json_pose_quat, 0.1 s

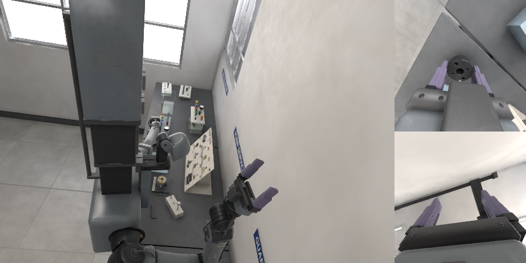R 411 -249 899, 38 0 92, 3 100 -2, 94. L 217 848 35, 0 0 -100, 94 33 0, 57. Base. Camera 52 -657 1398, 25 75 -62, 97 -18 17
{"right": {"position": [0.411, -0.249, 0.899], "rotation": [0.980, -0.005, 0.196, -0.018], "gripper": 0.094}, "left": {"position": [0.217, 0.848, 0.035], "rotation": [0.001, 0.577, 0.817, 0.001], "gripper": 0.057}, "base": [0.000, 0.000, 0.000]}

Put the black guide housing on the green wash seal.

{"left": {"position": [0.217, 0.848, 0.036], "gripper": 0.047}}
